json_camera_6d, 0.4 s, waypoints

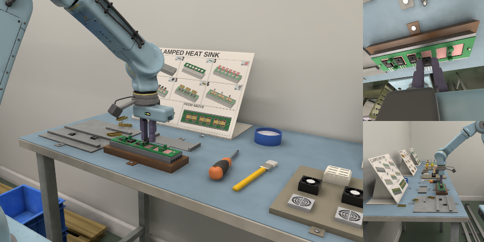R -94 40 835, -1 96 28, 83 16 -53, 15. Base. Camera 335, 2 -96 -28
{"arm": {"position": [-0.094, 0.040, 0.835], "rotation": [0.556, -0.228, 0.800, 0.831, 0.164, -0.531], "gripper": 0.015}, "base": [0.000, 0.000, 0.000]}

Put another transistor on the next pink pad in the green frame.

{"arm": {"position": [-0.094, 0.042, 0.836], "rotation": [0.552, -0.228, 0.802, 0.834, 0.178, -0.523], "gripper": 0.010}, "base": [0.000, 0.000, 0.000]}
